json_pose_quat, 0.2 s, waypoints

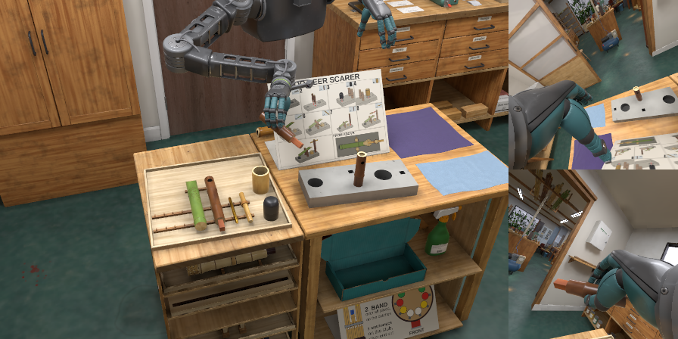R 586 -434 1016, 57 -43 -70, 43 -57 70, 23, tips 15 27 124, 21 65 125, 4 66 125, -12 63 121. L 509 -24 1160, 0 0 -100, -100 0 0, 96, tips 15 12 123, 21 -106 124, 4 -106 125, -13 -107 122. Base. Camera 1637 -1176 1786, -69 43 -58, 54 84 -2
{"right": {"position": [0.586, -0.434, 1.016], "rotation": [0.330, 0.861, 0.329, 0.202], "gripper": 0.023, "thumb": [0.015, 0.027, 0.124], "index": [0.021, 0.065, 0.125], "middle": [0.004, 0.066, 0.125], "ring": [-0.012, 0.063, 0.121]}, "left": {"position": [0.509, -0.024, 1.160], "rotation": [0.001, 0.707, -0.707, 0.000], "gripper": 0.096, "thumb": [0.015, 0.012, 0.123], "index": [0.021, -0.106, 0.124], "middle": [0.004, -0.106, 0.125], "ring": [-0.013, -0.107, 0.122]}, "base": [0.000, 0.000, 0.000]}

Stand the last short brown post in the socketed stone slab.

{"right": {"position": [0.589, -0.414, 1.035], "rotation": [0.355, 0.823, 0.401, 0.189], "gripper": 0.009, "thumb": [0.015, 0.044, 0.119], "index": [0.020, 0.056, 0.123], "middle": [0.004, 0.062, 0.124], "ring": [-0.013, 0.061, 0.121]}}
